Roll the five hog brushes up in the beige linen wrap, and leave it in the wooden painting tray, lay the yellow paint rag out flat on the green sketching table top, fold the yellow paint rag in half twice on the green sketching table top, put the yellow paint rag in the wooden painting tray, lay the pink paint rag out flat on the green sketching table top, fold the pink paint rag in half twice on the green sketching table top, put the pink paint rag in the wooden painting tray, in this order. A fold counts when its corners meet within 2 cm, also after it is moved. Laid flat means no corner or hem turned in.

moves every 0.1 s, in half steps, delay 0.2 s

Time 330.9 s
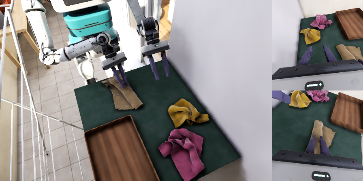C555 R480681385535576446418497442014e384648412 L530664385526571434407499462050e508662488

hold
R500500500500500500497
hold
R500500500502500501518
R502504501511502509500
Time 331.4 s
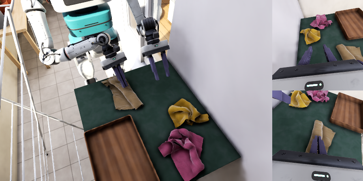C555 R480681385535576446418497442003e384648412 L530664385526571434407499462050e508662488

R502506501521504515539
R502506501524502519500
R502508501525502520540
R503506502525504520538
R502506504526504518540
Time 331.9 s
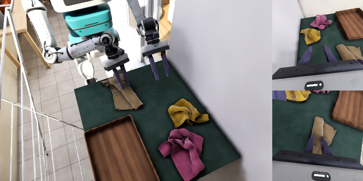C555 R480683386525587458418496443037e390645412 L530664385526571434407499462050e508662488

R500506504526504518522
R500508504522502518500
R500510504514502511500
R499516502
R498522499500500500500
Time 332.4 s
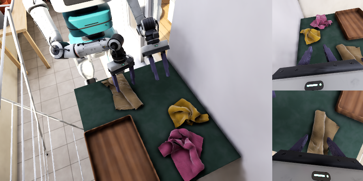C555 R481685387508597479417495445086e402637412 L530664385526571435407499462050e508662488

R498528499
R500530500
R500530500
R501522498
R498516499500500500490
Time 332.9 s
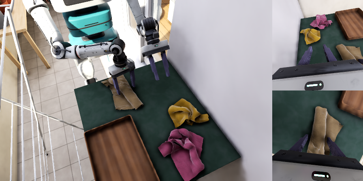C555 R480691387507598480417495445086e403639414 L530664385526571434407499462050e508662488

R498508499
R497504498500500500480
R493504496
R491502492499500502486
R489502491
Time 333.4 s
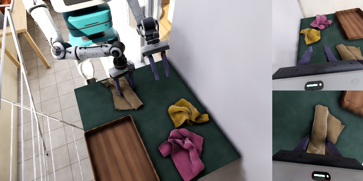C555 R480694387508598481417496445067e402640414 L530664385526571434407499462050e508662488

R491502492499500502490
R491502495499500502489
R493502496
hold
hold
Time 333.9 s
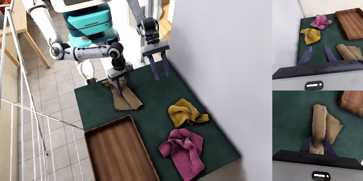C555 R479694386508598481417496445046e401640413 L530664385526571434407499462050e508662488

R498502496499500502490
R498502496499500502490
R498502499500500500490
R498502499500502500490
R498502499500502500490
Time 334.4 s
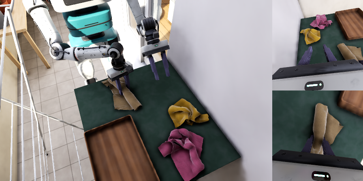C555 R478694385508598480417495445037e400640413 L530664385526571434407499462050e508662488

R500502500497500501490
R501502498497500501490
R501502498500500500490
hold
hold
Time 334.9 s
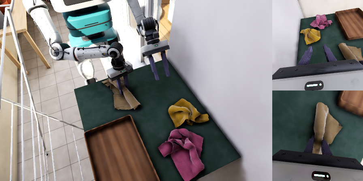C555 R478694385508598480416495445027e400641413 L530663385526571434407499462050e508662488

hold
R500502500500500500490
R500502500500500500490
R500502500500500500490
hold
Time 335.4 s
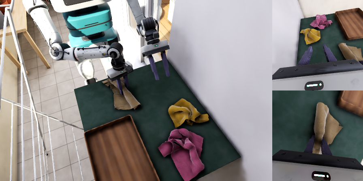C555 R478694385508598480417496445026e400641413 L530664385526571434407499462050e508662488

hold
hold
hold
R500498500
R498496499
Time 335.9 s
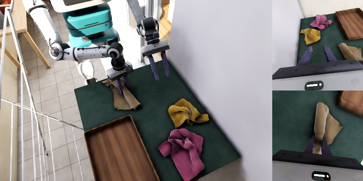C555 R478694385508598480417496445026e400641413 L530664385526571434407499462050e508662488

R500492500
R500490500
R500488500
R498486499
R497484498
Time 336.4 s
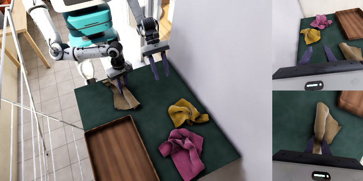C555 R478693385508598480417496445026e400640413 L530664385526571434407499462050e508662488

R495480497
R494476499e495488488
R490476497499500502491
R492478498499500502492
R492482498500500500492
